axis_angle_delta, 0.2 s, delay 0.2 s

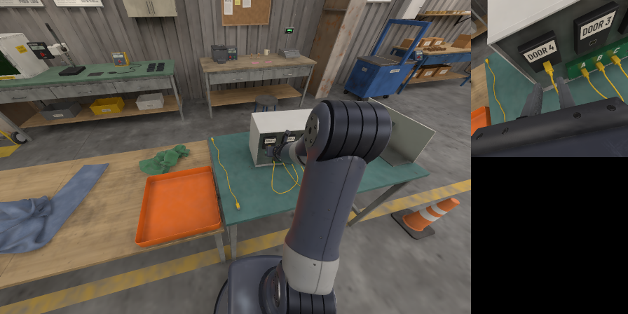R 624 -40 210, 77 2 -64, 0 -100 -3, 27. Base. Head 0 45. Camera 23 153 760, 71 0 -70, 0 -100 0

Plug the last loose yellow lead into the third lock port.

position: -2.5 1.3 -0.6; rotation: 0.19 0.39 -0.90 17.5
base: 0.0 0.0 0.0
head: 0.1 0.0
